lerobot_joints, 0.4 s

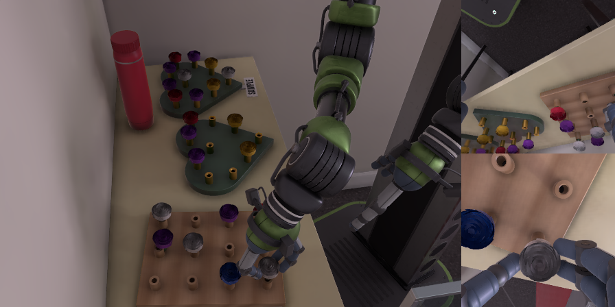R joints -43 16 82 -28 -70 -133, 505 114 82, 0 0 -100, -100 0 0, 28, tips 0 -23 145, 12 22 146, -12 22 146. L joints -28 -42 143 -25 -62 -109, 298 119 165, 21 -37 -91, 86 50 0, 126, tips 0 75 145, 12 -74 147, -12 -74 147. Torso joints 680. Base. Camera 746 409 744, -34 -61 -71, -87 49 0
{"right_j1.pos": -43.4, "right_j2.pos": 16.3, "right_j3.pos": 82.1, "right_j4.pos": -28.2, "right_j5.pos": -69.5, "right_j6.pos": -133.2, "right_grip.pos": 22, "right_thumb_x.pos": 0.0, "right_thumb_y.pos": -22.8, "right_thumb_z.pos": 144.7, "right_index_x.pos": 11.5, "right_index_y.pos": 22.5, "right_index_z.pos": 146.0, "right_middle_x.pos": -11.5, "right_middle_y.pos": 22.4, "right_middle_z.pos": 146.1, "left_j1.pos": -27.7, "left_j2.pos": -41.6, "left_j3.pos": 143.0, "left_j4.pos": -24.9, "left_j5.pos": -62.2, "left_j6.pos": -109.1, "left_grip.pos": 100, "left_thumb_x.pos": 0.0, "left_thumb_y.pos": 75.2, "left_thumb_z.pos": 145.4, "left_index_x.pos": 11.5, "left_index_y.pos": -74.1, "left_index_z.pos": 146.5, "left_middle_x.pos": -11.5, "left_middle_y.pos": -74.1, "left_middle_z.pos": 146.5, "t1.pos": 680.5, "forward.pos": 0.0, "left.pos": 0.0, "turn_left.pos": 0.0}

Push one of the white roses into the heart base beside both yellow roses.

{"right_j1.pos": -40.6, "right_j2.pos": 6.4, "right_j3.pos": 102.9, "right_j4.pos": -26.3, "right_j5.pos": -78.7, "right_j6.pos": -139.4, "right_grip.pos": 10, "right_thumb_x.pos": 0.0, "right_thumb_y.pos": -19.4, "right_thumb_z.pos": 144.0, "right_index_x.pos": 11.5, "right_index_y.pos": 19.5, "right_index_z.pos": 145.4, "right_middle_x.pos": -11.5, "right_middle_y.pos": 19.5, "right_middle_z.pos": 145.5, "left_j1.pos": -27.8, "left_j2.pos": -41.6, "left_j3.pos": 143.0, "left_j4.pos": -25.0, "left_j5.pos": -62.2, "left_j6.pos": -109.0, "left_grip.pos": 100, "left_thumb_x.pos": 0.0, "left_thumb_y.pos": 75.2, "left_thumb_z.pos": 145.4, "left_index_x.pos": 11.5, "left_index_y.pos": -74.1, "left_index_z.pos": 146.5, "left_middle_x.pos": -11.5, "left_middle_y.pos": -74.1, "left_middle_z.pos": 146.5, "t1.pos": 680.5, "forward.pos": -0.1, "left.pos": 0.0, "turn_left.pos": 0.0}
